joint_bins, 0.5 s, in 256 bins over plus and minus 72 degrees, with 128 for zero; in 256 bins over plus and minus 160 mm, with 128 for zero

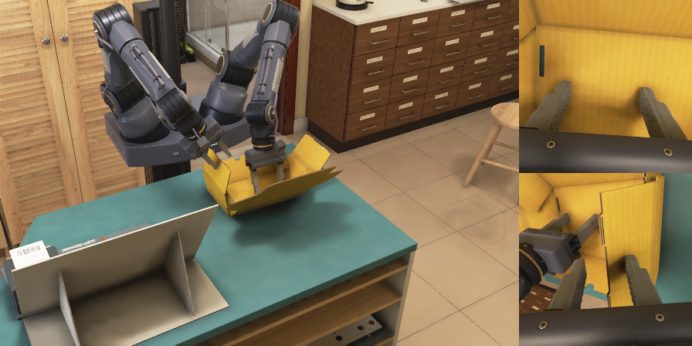R joints -15 34 -12 84 22 63 -5, 520 -71 1028, 0 54 -84, 0 -84 -54, 40. L joints -12 44 8 97 -50 40 54, 530 79 897, 27 0 -96, 0 -100 0, 70. Torso joints 518. Base. Camera 1795 -643 1884, -74 40 -54, 47 88 2

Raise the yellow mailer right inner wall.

130 131 132 125 132 127 127 104 128 128 128 128 128 128 128 162 128 128 128 128
